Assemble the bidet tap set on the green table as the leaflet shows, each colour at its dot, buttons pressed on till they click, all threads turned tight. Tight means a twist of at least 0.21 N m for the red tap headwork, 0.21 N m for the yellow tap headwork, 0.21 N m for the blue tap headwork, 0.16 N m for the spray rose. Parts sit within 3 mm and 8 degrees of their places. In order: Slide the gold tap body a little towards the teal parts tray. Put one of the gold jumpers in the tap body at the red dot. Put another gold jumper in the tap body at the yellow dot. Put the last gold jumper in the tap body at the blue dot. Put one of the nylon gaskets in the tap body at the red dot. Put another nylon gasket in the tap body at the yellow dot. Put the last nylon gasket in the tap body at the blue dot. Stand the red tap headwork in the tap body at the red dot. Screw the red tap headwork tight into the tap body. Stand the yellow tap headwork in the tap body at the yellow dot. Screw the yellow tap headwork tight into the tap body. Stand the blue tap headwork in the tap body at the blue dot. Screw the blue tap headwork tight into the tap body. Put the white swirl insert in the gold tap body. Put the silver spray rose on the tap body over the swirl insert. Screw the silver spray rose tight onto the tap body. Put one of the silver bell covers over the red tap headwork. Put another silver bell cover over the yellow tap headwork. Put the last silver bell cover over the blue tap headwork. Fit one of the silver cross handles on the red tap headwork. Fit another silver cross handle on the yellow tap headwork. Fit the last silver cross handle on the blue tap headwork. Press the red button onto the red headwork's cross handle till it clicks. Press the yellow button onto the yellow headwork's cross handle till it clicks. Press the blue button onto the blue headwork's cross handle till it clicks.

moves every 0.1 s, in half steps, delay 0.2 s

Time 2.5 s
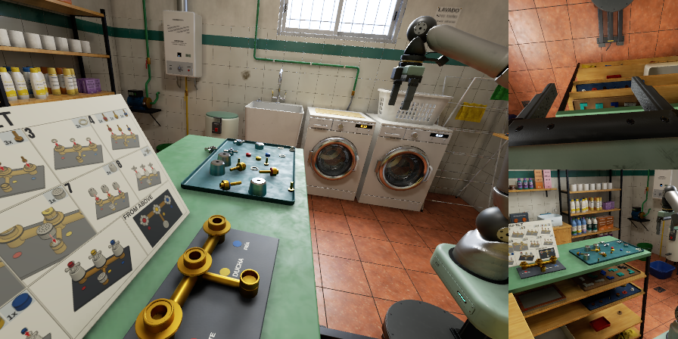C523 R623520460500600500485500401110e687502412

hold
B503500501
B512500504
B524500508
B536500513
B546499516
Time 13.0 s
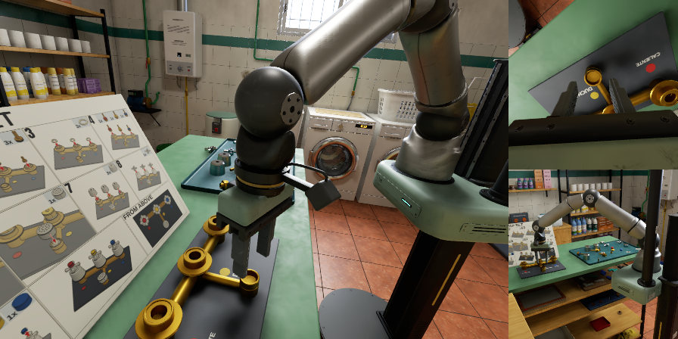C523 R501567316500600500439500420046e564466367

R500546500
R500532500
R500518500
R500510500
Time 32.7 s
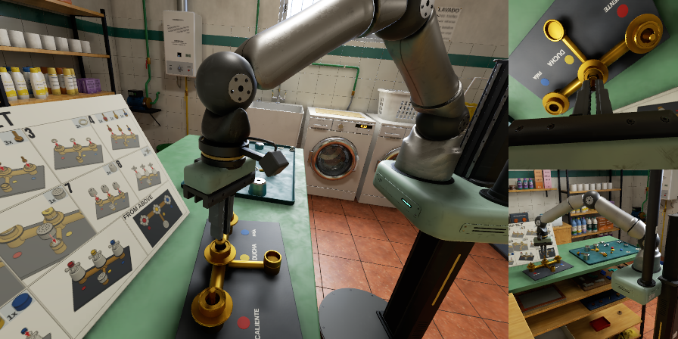C523 R488563327499600501445500416006e558469372

R500512500
R500512500
R500518500
R498516500
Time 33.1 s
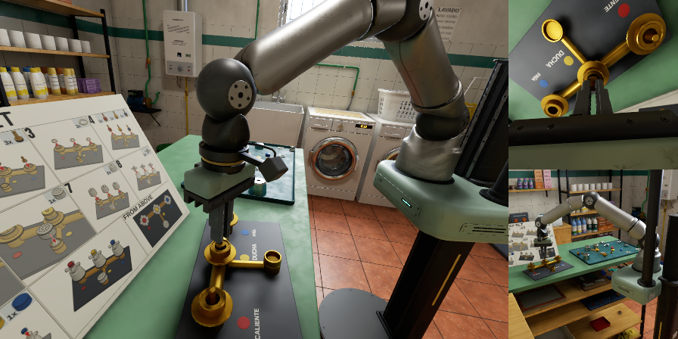C523 R488565327499600501445500416006e558470372

R500508500
R500504500
hold
hold
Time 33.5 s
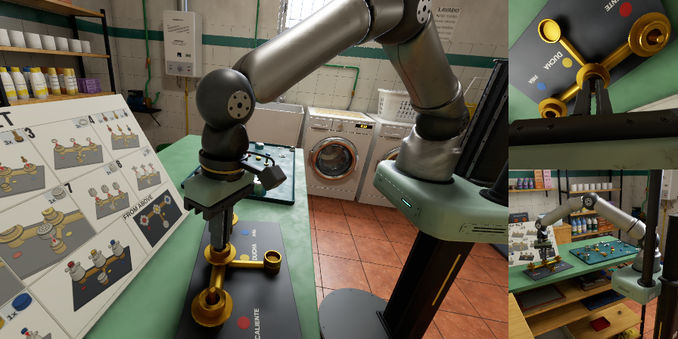C523 R488568327499600501445500416006e557471371

R500502500500500500515
hold
hold
hold
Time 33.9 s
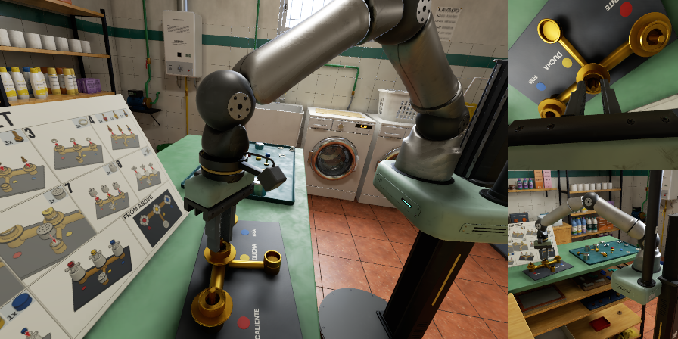C523 R488568327499600500445500416021e557471371

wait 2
R501470504500500500503
R503444516
R510440551
R517454586
R522474610e522436569
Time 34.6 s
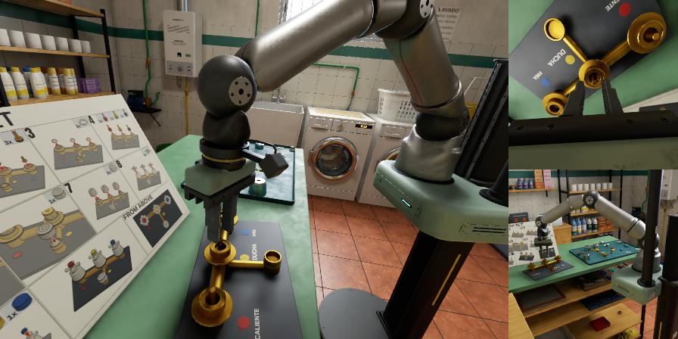C523 R489561330499600500445500416024e560464375

R526496619e520446569
R524508622
R526510619500500498500
R526510619
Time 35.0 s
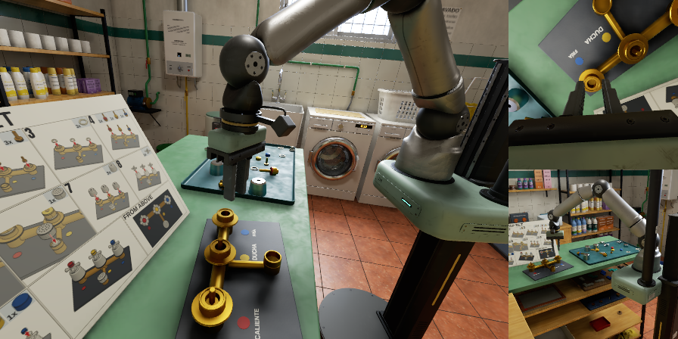C523 R493557355499600500445500416024e565452390

R526510621
R526510619
R524512622
R524512622
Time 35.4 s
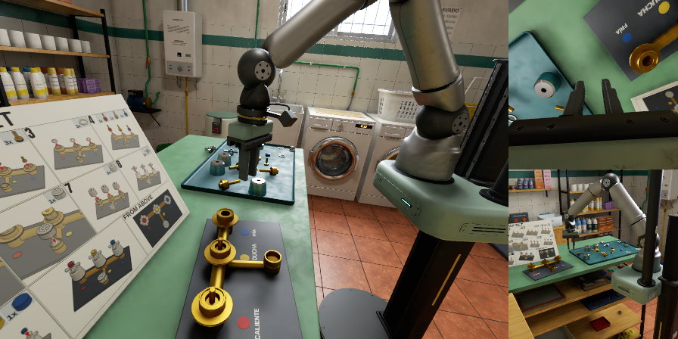C523 R498559378500600500445500416024e568447399

R524510622
R526510619
R526510619
R524512620
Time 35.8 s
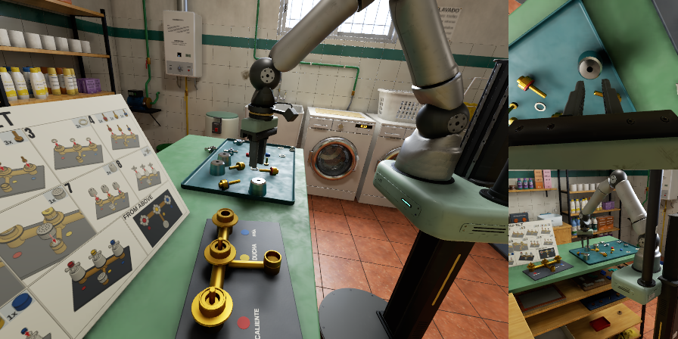C523 R504561408500600500445500416024e572443414

R524512622
R526510619
R525510615
R519512598
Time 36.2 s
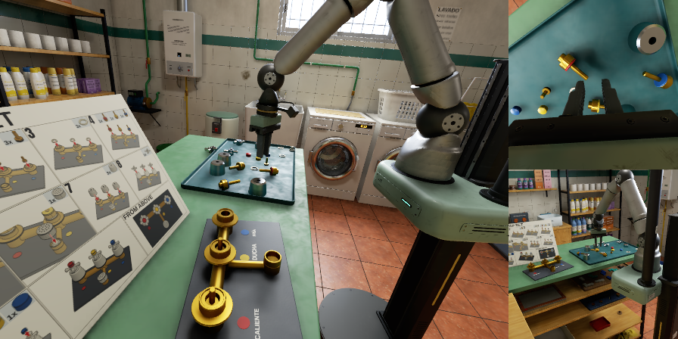C523 R510564435500600500445500416024e574442425

R515516577
R510520549
R506520529
R502514512
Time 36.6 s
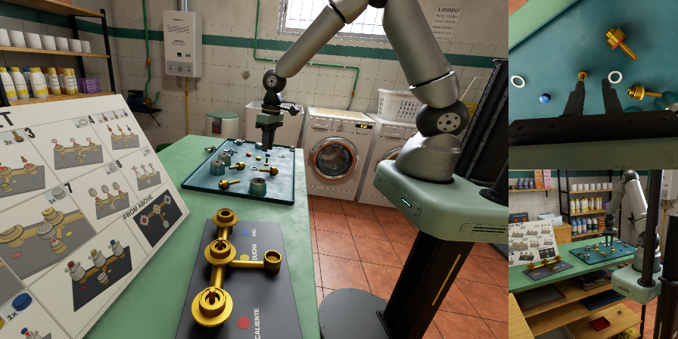C523 R514567455500600500445500416024e573445434

hold
hold
hold
R502520500
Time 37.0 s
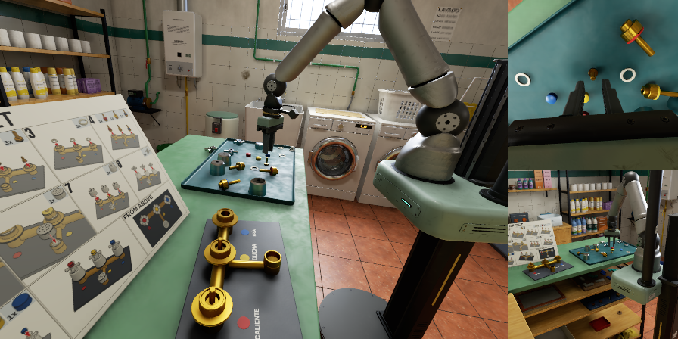C523 R514569457500600500445500416024e573445435

R502538500
R500538500
R500524500
R500514500
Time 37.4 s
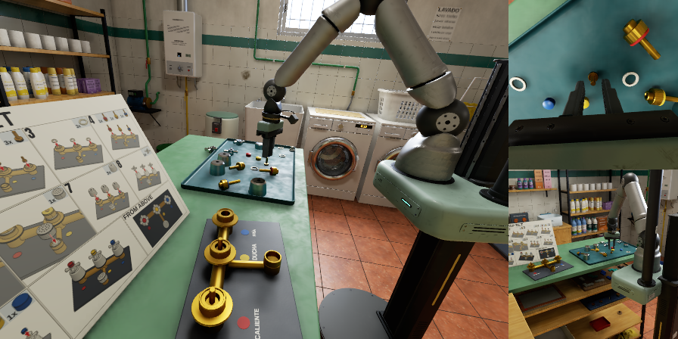C523 R514575457500600500445500416024e569448436

R500508500
R500504500
hold
R500500500500500500475
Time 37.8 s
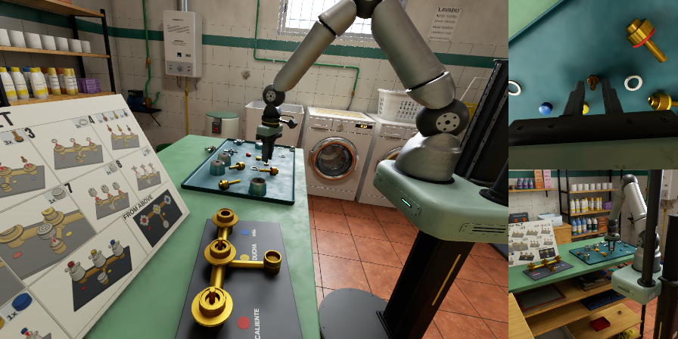C523 R514578457500600500445500416024e568449436

hold
hold
hold
hold
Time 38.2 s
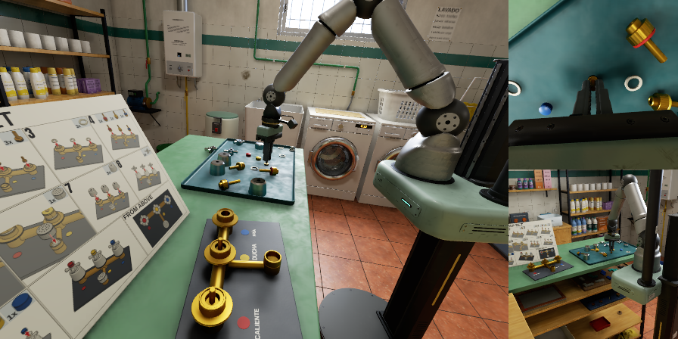C523 R514578457500600500445500416006e568449436

hold
R497478484
R491456465
R482454430
R474466401
R469476386
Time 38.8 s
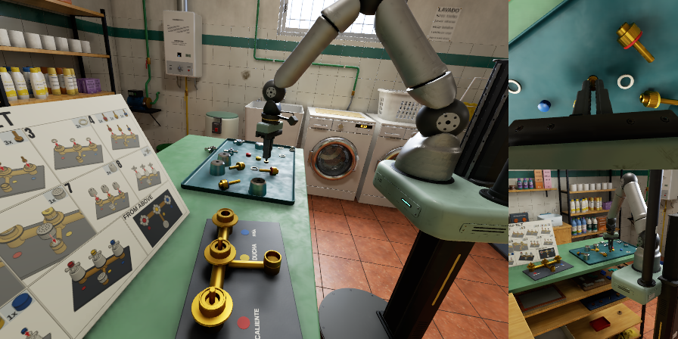C523 R513573453500600500445500416006e570447433

R469480382e497496452
R469482382
R469482382
R468484380
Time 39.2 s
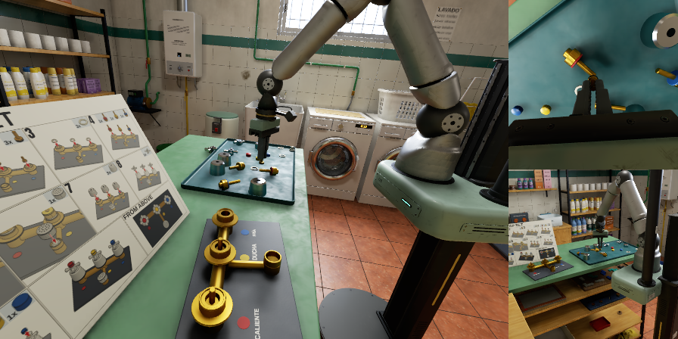C523 R506566426500600500445500416006e571444419

R469484382
R469484382
R468482380
R468482380
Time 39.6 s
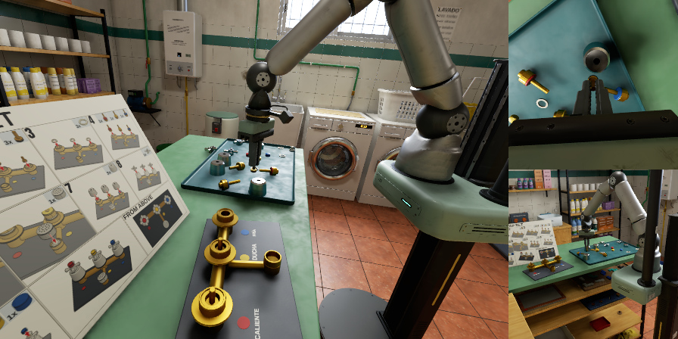C523 R499562400500600500445500416006e568446407

R469484382
R469486382
R469488386
R475498403
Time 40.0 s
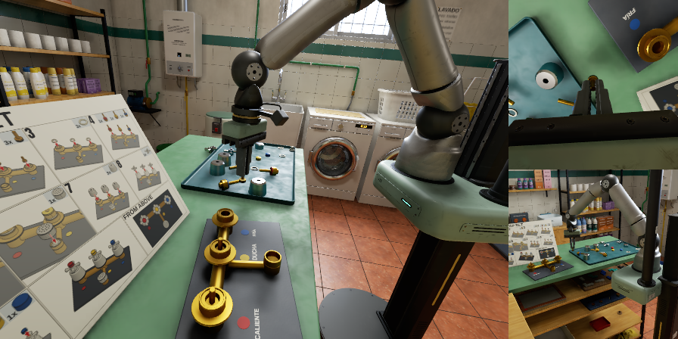C523 R493559373500600500445500417006e564451395

R481512426
R489524455
R494526479
R496516493
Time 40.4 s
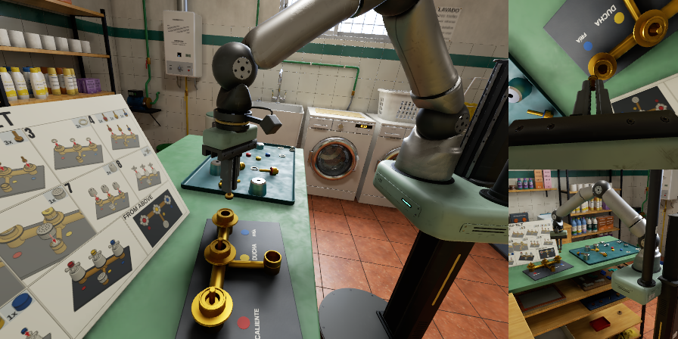C523 R488559355500600500445500416006e561457387

hold
R500500500
hold
hold
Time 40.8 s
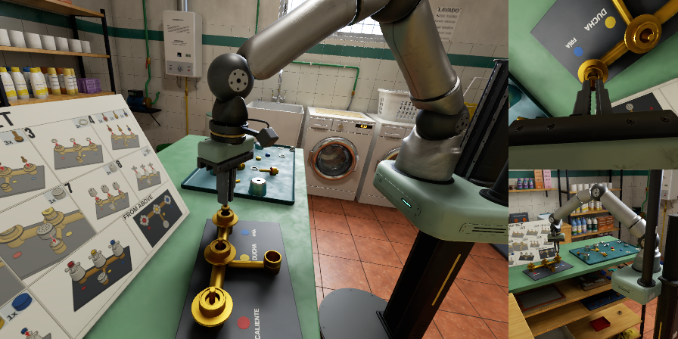C523 R487562352500600500445500416006e559460385

R500504500
R500510500
R500512500
R500512500
R500512500
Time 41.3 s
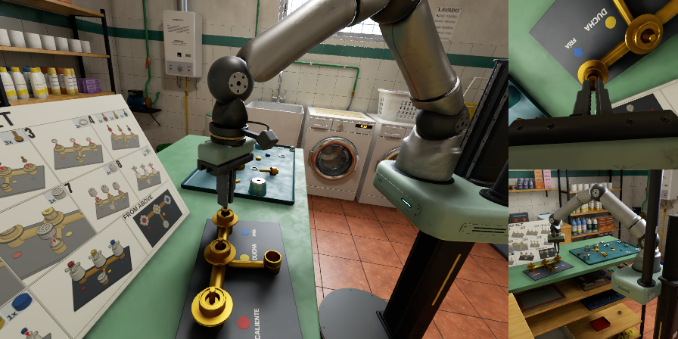C523 R487564352500600500445500416006e559461385

R500512500
R500510500
R500510500
R500512500
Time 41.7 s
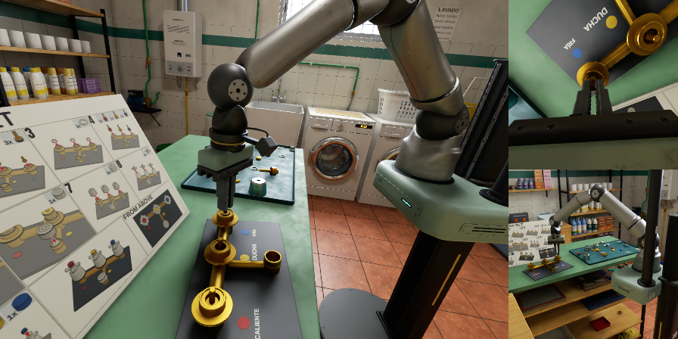C523 R487566352500600500445500416006e558461385

R500510500
hold
hold
R500502500500500500515
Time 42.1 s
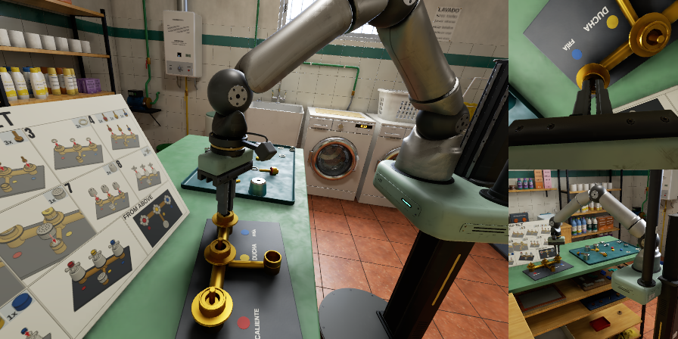C523 R487568352500600500445500416006e557462384

hold
hold
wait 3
R501470504500500500520
R503442516
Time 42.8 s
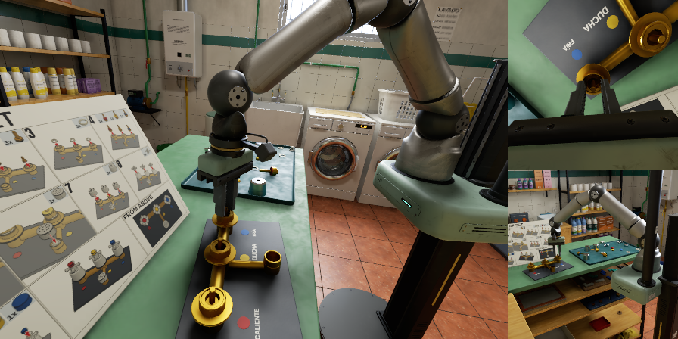C523 R487568352500600500445500416021e557462384

R509440555500498500500
R516458593
R519482615500498500500
R522502622
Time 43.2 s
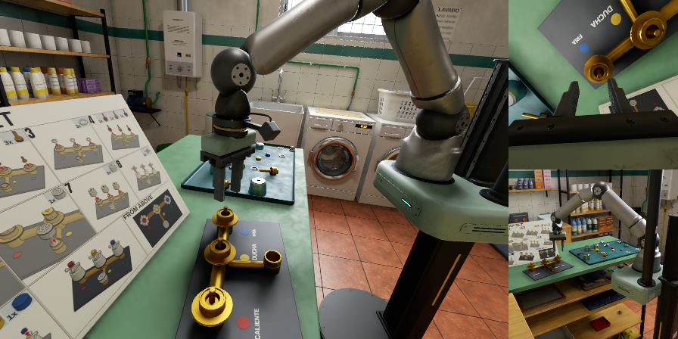C523 R488559358500600500446500416041e561457388

R522514624500498498500
R522516624
R522516624500498500500
R522516624
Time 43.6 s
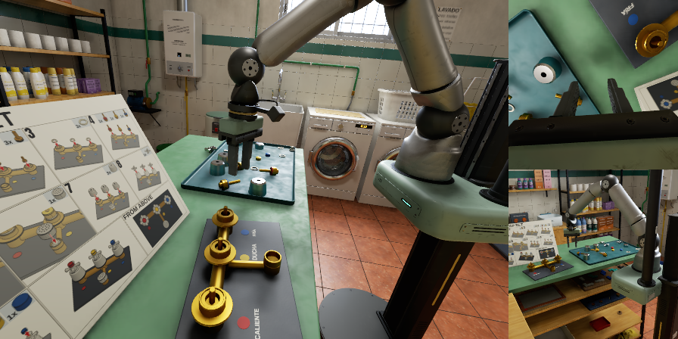C523 R493559388500600500447500415041e566448404

R520514622502498500500e506492560
R520516622502496500500
R522516622
R522516620500498500500
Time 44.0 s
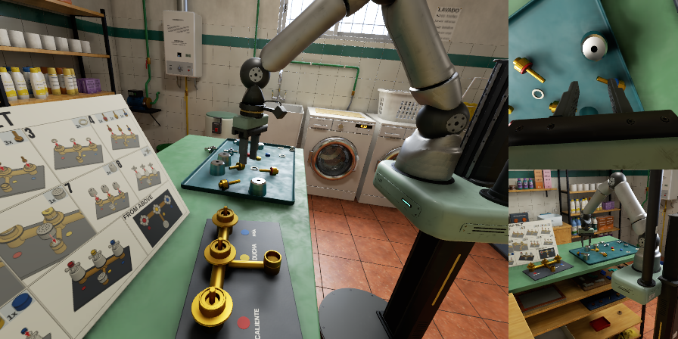C523 R498562415500600500449500414041e568446417

R518516600
R514518579500498500500
R508520551
R504522532
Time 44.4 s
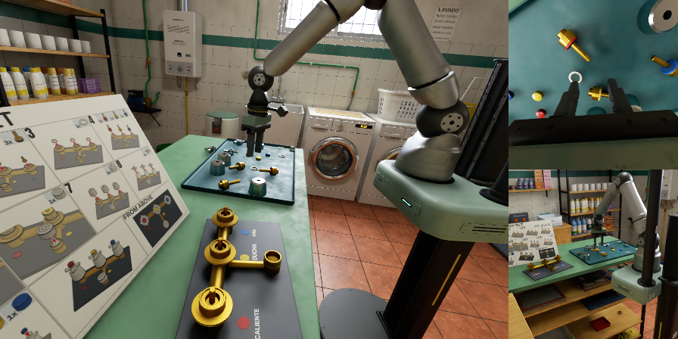C523 R502566439500600500450500413041e568447428

R503514514
hold
hold
R500500498
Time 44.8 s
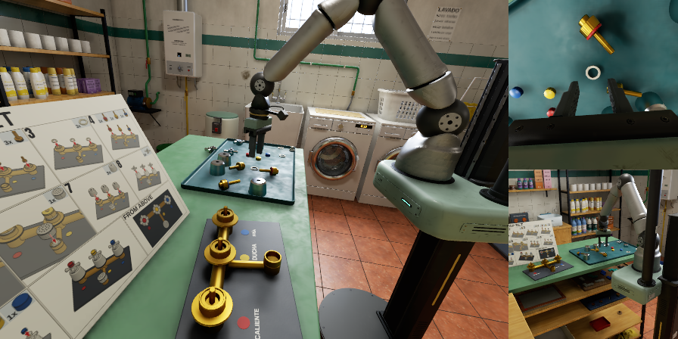C523 R503569445500600500450500413041e567448430

R500504498
R500520498
R500536498
R500544500
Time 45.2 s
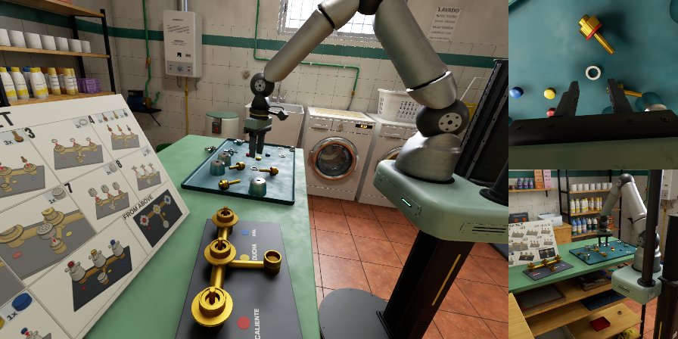C523 R503570445500600500450500413041e566449430

R500542500500498500500
R500532500
R500524500500500500500
R500514500
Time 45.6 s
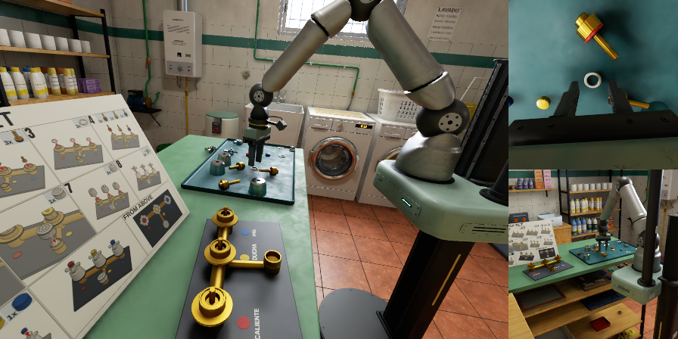C523 R503578445500600500451500413041e563453431

R500508500
R500504500
hold
hold
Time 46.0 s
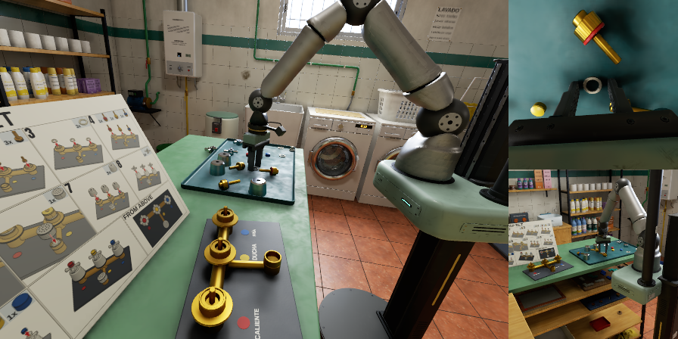C523 R503582445500600500451500413041e561455432

R500500500500500500460
R500500500500500500460
R500500500500500500460
hold
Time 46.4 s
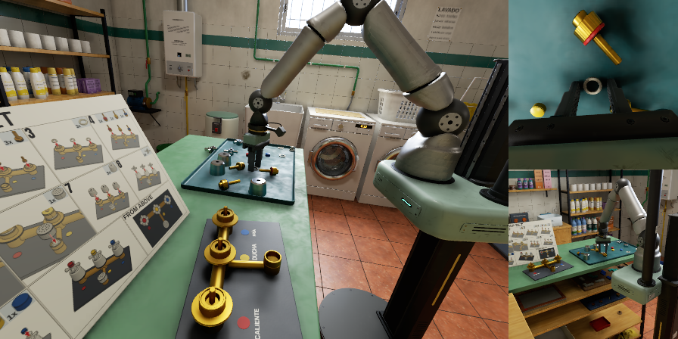C523 R503582445500600500451500413027e560455432

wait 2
R498472492
R498446478
R495438442
R490448408
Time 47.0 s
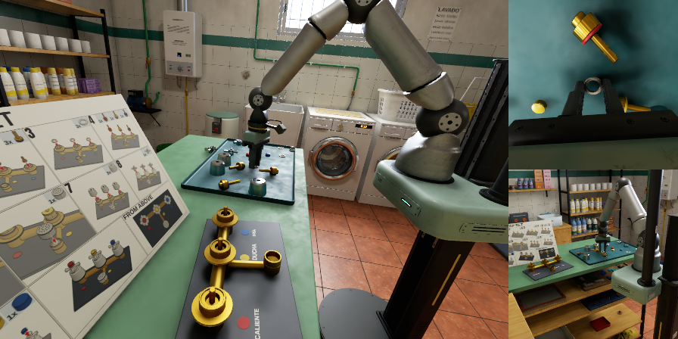C523 R503576443500600500451500413026e563452430

R489464390
R489478382
R488486378
R488486378
